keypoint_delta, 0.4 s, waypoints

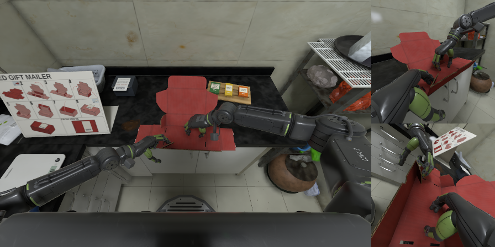R 46 601 357, -2 100 1, -94 -3 33, 41, tips 15 19 124, 24 75 125, 6 75 125, -10 40 66, -21 40 59. L -102 593 261, 61 79 -3, -37 26 -89, 76, tips 15 -2 124, 23 -93 125, 7 -92 125, -10 -40 67, -21 -39 60. Base. Head 0 55. Camera 1412, 0 82 57, 100 0 0

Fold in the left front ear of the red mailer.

R503512496501500496492499500t504500501i500499500m500500500r500500500l500500500 L485495512500499504497501496t500500500i501501500m499501500r500500500l499500500 B500500500
